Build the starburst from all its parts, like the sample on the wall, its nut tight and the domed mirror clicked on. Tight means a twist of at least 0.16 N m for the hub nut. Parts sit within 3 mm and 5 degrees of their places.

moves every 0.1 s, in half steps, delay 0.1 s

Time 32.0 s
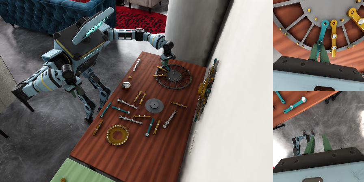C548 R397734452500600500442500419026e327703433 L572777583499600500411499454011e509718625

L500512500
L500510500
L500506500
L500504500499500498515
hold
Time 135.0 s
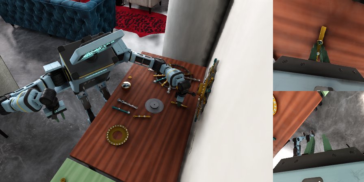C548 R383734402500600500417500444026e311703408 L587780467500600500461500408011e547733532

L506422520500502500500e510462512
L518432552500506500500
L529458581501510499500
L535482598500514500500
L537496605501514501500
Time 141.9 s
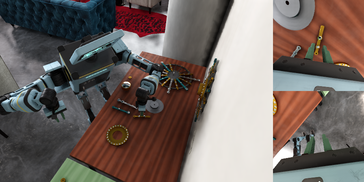C548 R383734402500600500417500444026e311703408 L513771439500600500498500400026e541728508

L500546497
L499542499500498500500
L499530499
L500516500
hold
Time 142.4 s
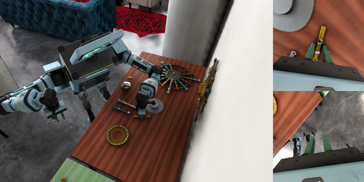C548 R383734402500600500417500444026e311703408 L513781438500600500499500400026e540733509

hold
L500500500500500500474
hold
hold
hold
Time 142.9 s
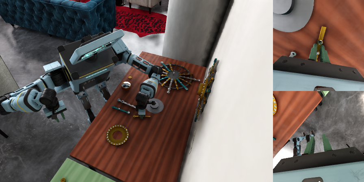C548 R383734402500600500417500444026e311703408 L513782438500600500499500400011e540734509

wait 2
L500486500
L500466500
L505440507e510468501
L511424518500498500500e516460512
L530436544500492500500e524468539
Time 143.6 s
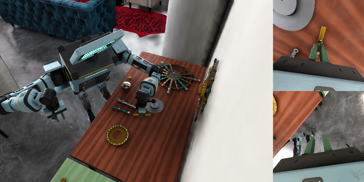C548 R383734402500600500417500444026e311703408 L513774439500600500499500400011e541730509

L550462570500486500500
L562484587500484500500
L562496590501484501500
L563500588501484501500
L563500588500484500500
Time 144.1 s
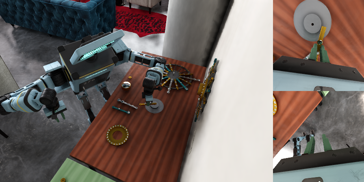C548 R383734402500600500417500444026e311703408 L526765457500600499511499401011e548726529

L562502590501482499500e507482604
L563502591503482500500e500478603
L562502590501484501500e493480599
L562502590500484500500e486478601
L563500588500484500500e481472594
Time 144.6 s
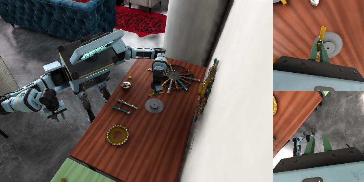C548 R383734402500600500417500444026e311703408 L543765482500600500527500404011e549721557

L563500588501484501500
L563500588501482501500
L562500590500482500500
L562502590501484499500
L563500588501484499500
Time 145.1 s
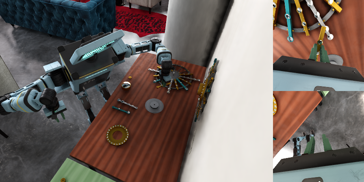C548 R383734402500600500417500444026e311703408 L560765507500600500542500409011e542714581

L563500588500484500500
L562502590500484500500
L562502590501484501500
L563500588500484500500
L563500588501482499500e481492523
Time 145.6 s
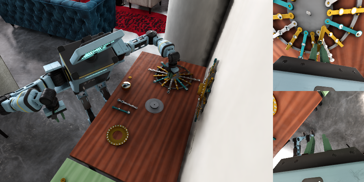C548 R383734402500600500417500444026e311703408 L577765532500600500556500417011e534707594

L563502588501482499500
L563502588500484500500
L562502590500484500500
L562500590501484499500
L560504585501484499500
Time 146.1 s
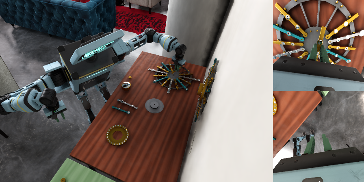C548 R383734402500600500417500444026e311703408 L594765557500600500568500427011e531705598

L554524574501486501500
L542542558501488501500
L522544529
L507536507
L501520499
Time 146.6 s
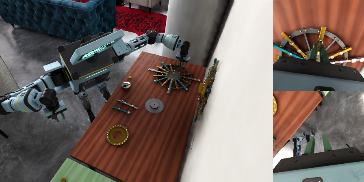C548 R384734402500600500417500444026e311703408 L606772575499600501576501435011e534707595

hold
hold
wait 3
L499500499
hold
L499500499
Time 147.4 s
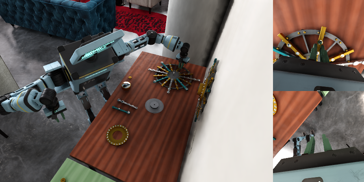C548 R383734402500600500417500444026e311703408 L607774575500600501576501435011e534707595

hold
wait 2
L500504500
L501510501
L501512501
L500510500
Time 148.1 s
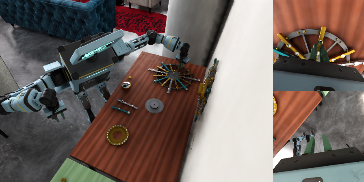C548 R383734402500600500417500444026e311703408 L606775575500600501576501435011e534707594

L500510500
L500512500
L500508500
L500504500499500499515
hold
